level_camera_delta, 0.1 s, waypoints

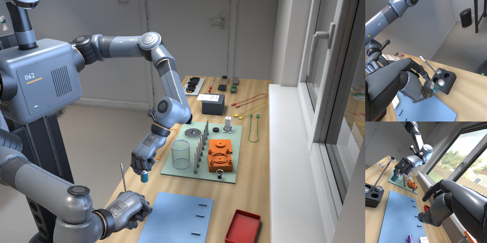R -135 619 587, 31 87 39, 55 -50 67, 18, tips 17 23 123, 26 70 125, 6 44 75, -13 40 67. L -146 644 814, -4 100 1, 68 2 73, 10, tips 17 -29 124, 25 -65 124, 6 -45 64, -14 -43 56. Base. Camera 797, -2 49 87, 100 3 0

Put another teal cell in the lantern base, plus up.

R500500500499500501499t500500500i500500500m500500500r500500500 L463537452499513499490t503489497i499510497m500500501r500501501 B500500500
